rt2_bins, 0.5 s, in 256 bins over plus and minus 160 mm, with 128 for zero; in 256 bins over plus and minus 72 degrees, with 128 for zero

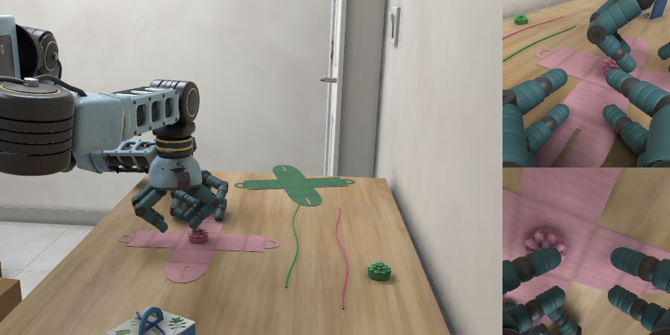R 426 11 869, 0 1 -100, -91 -41 0, 34, tips 19 -25 110, 19 25 109, -19 26 110, -19 -25 110. L 459 99 877, 48 -85 -21, -87 -49 1, 32, tips 19 24 131, 19 -24 131, -19 -24 131, -19 24 131. Base. Camera 657 -867 1237, -11 96 -27, 99 12 1

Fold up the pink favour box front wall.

0 89 126 130 130 129 184 177 128 128 128 128 128 128 128 128 128 128 128 128 128 128 128 128 128 128 182 128 128 128 128 128 128 128 128 128 128 128 128 128 128 128
